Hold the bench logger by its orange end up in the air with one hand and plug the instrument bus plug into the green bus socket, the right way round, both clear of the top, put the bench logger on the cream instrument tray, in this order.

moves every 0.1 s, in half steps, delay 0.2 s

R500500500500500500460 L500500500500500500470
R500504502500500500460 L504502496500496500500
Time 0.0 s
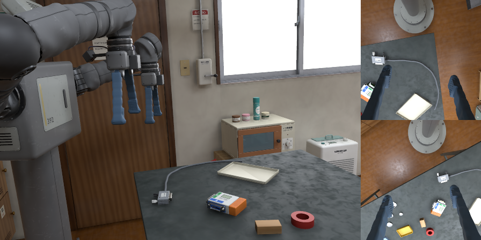C512 R460537450500600500512500599124e431491374 L469555529500600500512500599124e459498612

R502512508500500498460 L509504488500488502500
R505522514500498496462 L517508479500478502500
R507532520498498494500 L524512471500470504500
R509538525498496492500 L530516464500462504500
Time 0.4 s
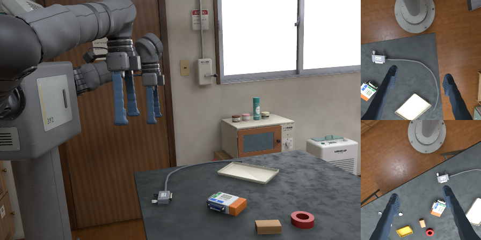C512 R461539451501600500512500599081e431492375 L471556528499600500506500600094e460499610

R509544527499496490500 L534518458500458504500
R510546529501496490500 L537518454500454504500
R510548529501498490500 L537518454500454504500
R510548531501498490500 L539518454498452504500
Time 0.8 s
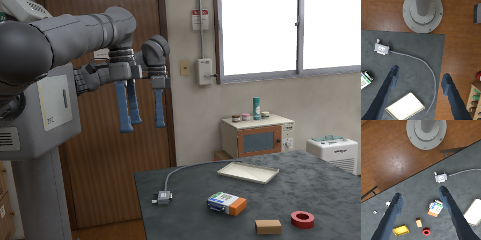C512 R462546456506600499510500599081e435495377 L476559521496600500482500598094e465501604

R508548528499496490500 L539520454498452502500
R508548528499496490500 L539520452498452502500
R508548528501496490500 L539520452498454502500
R510548529501498490500 L539520454496454504500
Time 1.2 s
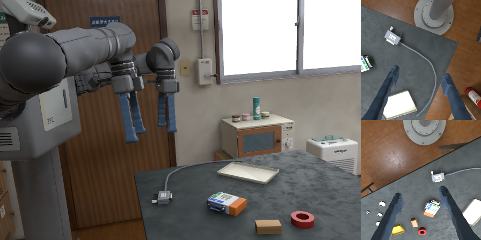C512 R464555461512599498508501600081e439499380 L483562513494600498455499589094e470505596

R510550529501498490500 L539520454496454502500
R510550529501496490500 L537520454496452502500
R509550527501496490500 L537520452496452502500
R509550527501496490500 L537522452496452502500
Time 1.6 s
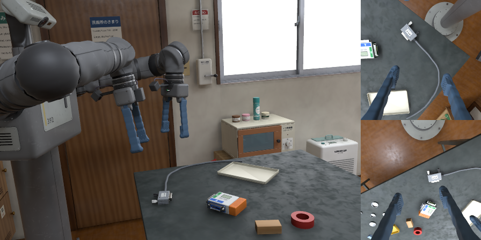C512 R466564466518598499506500600081e443503384 L490566504493600494429500571094e473509589

R509550527500498492500 L539522454496454502500
R509548527500498492500e523534523 L539522454494454502500
R509550527500496492500 L539520454494454502500e510536464
R509550527501496490500 L539522454494452500500
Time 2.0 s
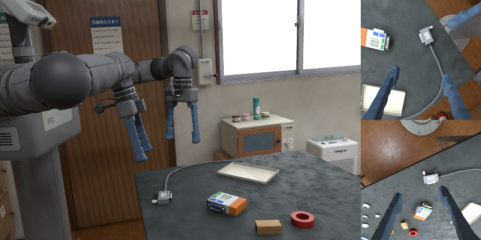C512 R467572470522597499505500600081e447508388 L496569497494599491414499551094e475513583

R509550525501496490500 L539522452496452500500
R507550524500498492500 L539524452496452500500
R507550524500498492500 L539524452494454500500
R507552522500498492500 L541524454494454500500
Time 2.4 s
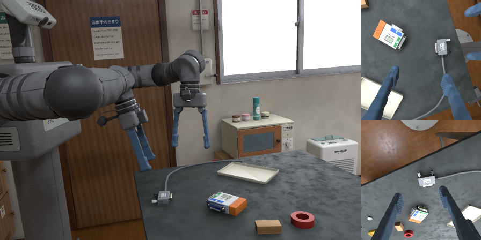C512 R468580475527596499503500600081e450513392 L503573489496599487403500525094e477519576

R507552522500498492500 L541524454494454500500
R507552520500498492500 L541524452494452498500
R507554518500498494500 L539526454496452498500
R505550516500498494500 L539526454496452498500
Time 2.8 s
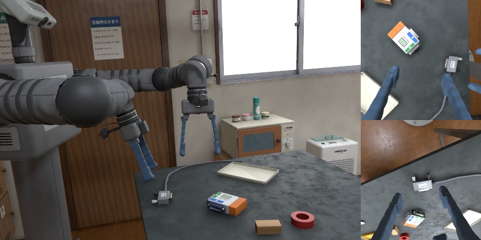C512 R470591479532595499502500600081e453518396 L511578480501599483400500494094e478523569

R505546512500498496500 L539526454494454498500
R502538508 L541528454494454498500
R502528504e502524504 L541528454494454496500e497534452
R500516502 L539530454496452496500
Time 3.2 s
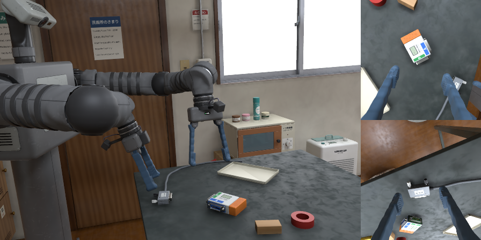C512 R470598481534594500501500600081e454523399 L517582473506598481405500470094e478527561

R500508500 L539532454496452496500
R500502500 L541534454496452496500
L541538454494452496500
L536540456496456496500
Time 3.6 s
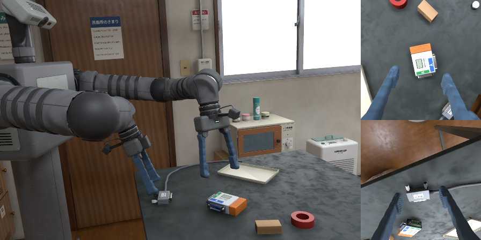C512 R470600481534594500501500600081e454525399 L524587466512598482417500444094e477532551

L532542462496460496500
L526540469498470496500
L519538479498478496500e492512472
L511528489e497502486
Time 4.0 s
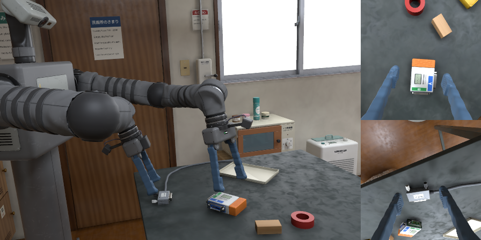C512 R470600481534594500501500600081e454525399 L529594459518597484433500426094e475536541

hold
L502506498
hold
hold
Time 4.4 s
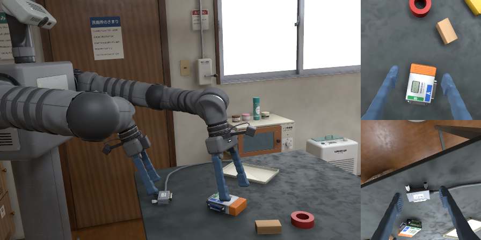C512 R470600481534594500501500600081e454525399 L531598457520597484437500422094e475536539

R504510494 L502512492
R509522488 L507526484
R511532487 L507538480500502500500
R511536489500502498500e496512496 L507544482
R506534494e500504502 L505542490
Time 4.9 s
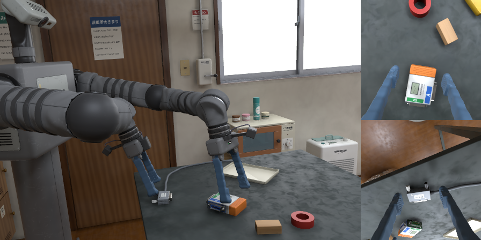C512 R471602480534594500501500600081e453527398 L532600456520597484437500422094e474537536

R506528496e504498504 L504536494
R504520498500500500500e502498504 L502526498
R502514500 L502518498
L500510498
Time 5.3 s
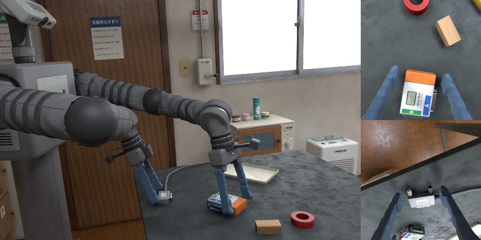C512 R473607479535594499502500600081e454527398 L532607454520597484436500423094e472541533

hold
hold
R500500500500500500460 L500500500500500498460
R500500500500500500460 L500500500500500500460
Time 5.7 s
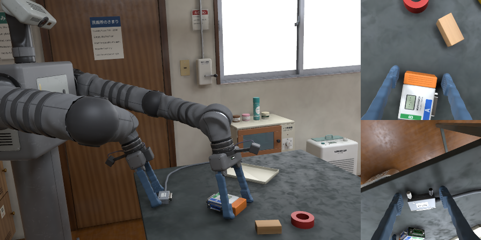C512 R473609479534594499502500600081e454527398 L532609454520597484436500423094e472541532

R500500500500500500460 L500500500500500500460
hold
R500500500500500500460 L500498500500500500460
R500500500500500500490 L500500500500500500460
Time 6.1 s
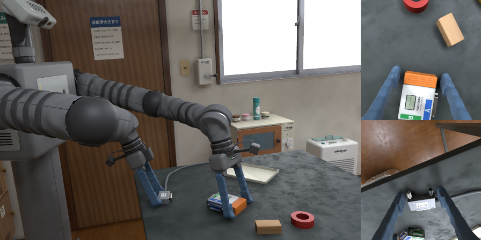C512 R473609479534594499502500600059e454527398 L532609454520597484436501423065e472541533

R500500500500500500490 L500500500500500500490
R500500500500500500490 L500500500500500500490
L500500500500500500490
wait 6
R500482504 L498480502
R497464510 L494458508
R495440524500508500500 L483432519
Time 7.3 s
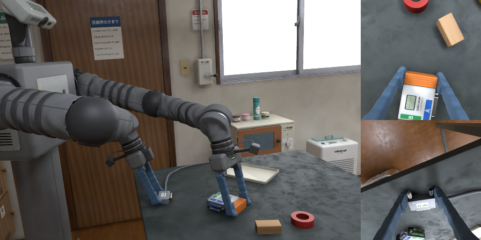C512 R473609479534594499502500600058e454527398 L532609454520597484436501423064e472541533

R488428539500516498500 L470418534
R485422557500526496500 L455414552500498502500
R480426567498534496500 L440416567
R482436571498540496500e536446614 L430426578500496502500
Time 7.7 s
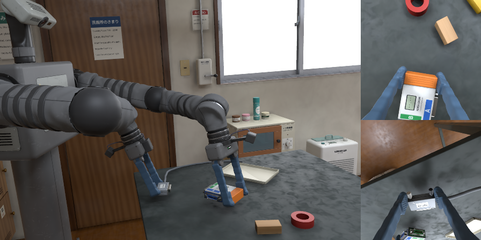C512 R472599483535594498507500600058e457520405 L529598457521596484437501423064e476535543

R484444571498542496500e528446616 L423436586502496504500
R484450569498542496500 L419444590502496504500e504482606
R486454569498540496500 L417452590502496504500
R488458569498540496500 L423462584502496504500
